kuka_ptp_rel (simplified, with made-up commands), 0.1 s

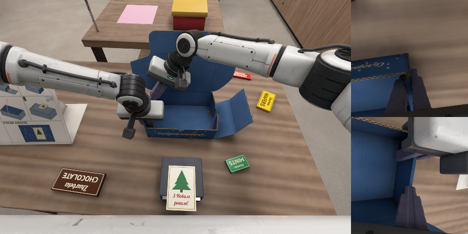R joints 79 10 -92 65 100 -57 52, 539 89 93, 3 50 -87, 2 87 50, 0. L joints 93 25 -119 105 68 -60 86, 471 99 33, 27 0 -96, 3 100 0, 9. Torso joints 373. Base. Head 0 55. Camera 137 -1 551, 58 0 -82, 0 -100 0

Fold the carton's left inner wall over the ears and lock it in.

R: PTP_REL {A1 0.73, A2 0.39, A3 0.23, A4 1.21, A5 -0.16, A6 -0.38, A7 1.02}
L: PTP_REL {A1 0.84, A2 0.39, A3 0.42, A4 1.03, A5 0.44, A6 -0.73, A7 0.14}
L: GRIP(0.0)
